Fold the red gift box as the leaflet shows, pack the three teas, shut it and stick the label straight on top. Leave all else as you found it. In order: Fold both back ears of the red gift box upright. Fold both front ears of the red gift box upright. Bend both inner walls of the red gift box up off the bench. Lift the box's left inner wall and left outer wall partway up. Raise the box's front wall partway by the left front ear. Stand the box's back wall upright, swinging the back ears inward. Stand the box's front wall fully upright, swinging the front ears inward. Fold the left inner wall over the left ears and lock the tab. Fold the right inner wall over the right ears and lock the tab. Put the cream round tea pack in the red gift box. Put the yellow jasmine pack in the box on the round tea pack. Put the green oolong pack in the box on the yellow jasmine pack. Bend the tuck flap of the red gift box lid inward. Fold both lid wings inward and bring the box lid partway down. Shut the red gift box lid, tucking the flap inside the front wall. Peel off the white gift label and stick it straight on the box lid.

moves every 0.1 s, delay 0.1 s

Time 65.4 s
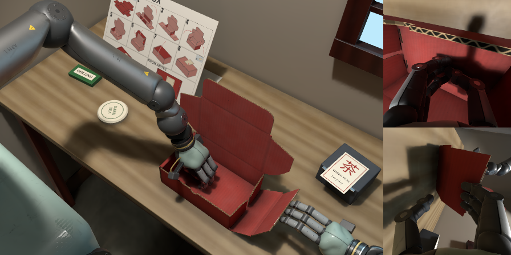C551 R559730358429527565464407499055t500463645i523535646m500535647r477535647e559653269 L506746396534592482423538551000t500504641i523500643m500489649r477500645e423631423

R472497522496502495500 Lt500483491i500508498m500518492r500509496
R472492522491504488500e510478491 Lt500484491r500508495
R474487521486505482500r500501500 Lm500518492r500505497
R475485520482507478500 Lt500488493
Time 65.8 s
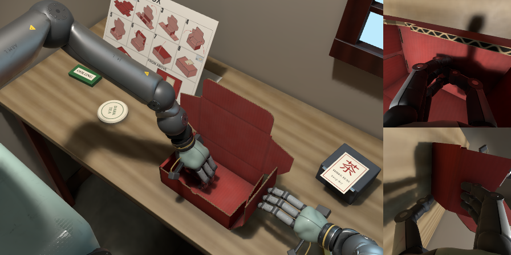C551 R547729368433537565456410506055t500463645i523535646m500536647r477536647e561650266 L507746395534592482423539551000t500499639i523501643m500491648r477506642e423631423

R475487520480508475500 Lt500488493
R477491518480508475500t500501500i500500501m500499500r500499500
R478494519482508475500 Lt500490494i500506499m500518492r500499501
R479499518484508475500t500502500i500500501 Lt500496497i500503500m500514494r500496502
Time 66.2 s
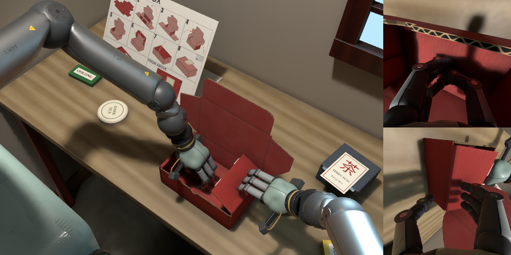C551 R537725375459573555431436534055t500463645i523534646m500536647r477536647e565637268 L507746395534592482423538551000t500498639i523501643m500490648r477508641e424631423

R483504513488508474500e496490548 Lt500502500i500500501m500510496r500493503
R489506508493509472500t500507499i500496500m500496500r500496500e493494546 Lt500508503i500497503m500506498r500491504
R495508503500509472500t500512498i500494499m500494499r500494499e491501537 Lt500508503i500496503m500506498r500493504
R497508501505509473500i500494499m500494499r500494499e490509531 Lm500506498
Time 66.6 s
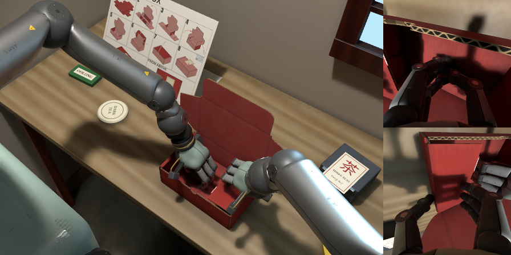C551 R532726380498590544419473552053t500464645i523534647m500534647r477535647e563632286 L506746396534592482423539551000t500501640i523500643m500490649r477502643e424631423

R498507500510508474500t500513497i500492499m500494499r500494499e489515525 Lt500501501i500498503m500508498r500499501
R498506501513507476500t500512497i500492499m500494499r500494499e490518520 Lt500492497i500503501m500513495r500504498
R498504501514505480500t500513497i500492499m500494499r500494499e493511516 Lt500484491i500507498m500518492r500509495
R498503500514503485500t500513497i500492499m500494499r500495499e493496519 Lt500484490i500508497m500519491r500509495
